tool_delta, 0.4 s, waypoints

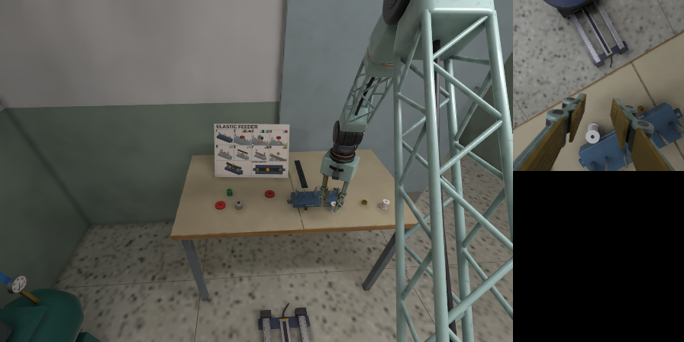R 321 742 692, 1 100 -6, -82 4 56, 45. Camera 1670, 0 63 78, 100 0 0

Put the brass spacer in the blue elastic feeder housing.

R491573536498495438492
